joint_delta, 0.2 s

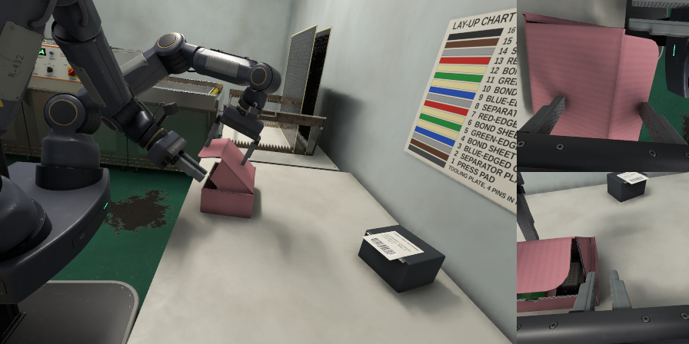R joints -35 35 18 127 -100 67 134, 428 -17 118, 82 -14 -56, -17 -99 -1, 17. L joints -1 51 35 63 -35 104 -61, 494 95 144, -35 6 -93, -93 14 36, 101. Torso joints 346. Base. Camera 446 -640 392, 18 91 -37, 98 -14 14

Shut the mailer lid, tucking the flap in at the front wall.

R603415527445703368227495 L500501499500501501500499 B500500500
